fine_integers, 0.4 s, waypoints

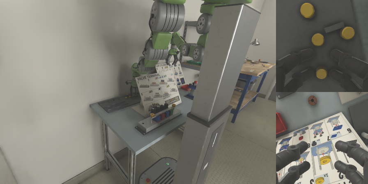R 481 -434 284, 0 0 -100, 35 94 0, 42, tips 19 -29 147, 18 29 147, -18 28 147, -18 -28 147. L 552 -28 24, 2 6 -100, 94 -35 0, 25, tips 19 21 147, 18 -21 147, -18 -21 147, -18 21 147. Base. Camera -329 688 551, 69 -60 -40, -64 -77 4
48128,-43365,28414,5598,30898,11,4193,1878,-2915,14679,1842,2878,14670,-1842,2836,14651,-1842,-2849,14703,55240,-2778,2428,-25532,-17681,-828,2550,1856,2084,14668,1842,-2066,14667,-1842,-2102,14659,-1842,2078,14667,0,0,0

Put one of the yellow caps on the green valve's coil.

48134,-43364,28413,5599,30901,9,4156,1879,-2922,14677,1842,2830,14662,-1842,2854,14634,-1842,-2843,14708,55196,-2745,2399,-25515,-17685,-987,1318,1857,1339,14517,1842,-1194,14468,-1842,-1234,14454,-1842,1213,14462,41,-9,0
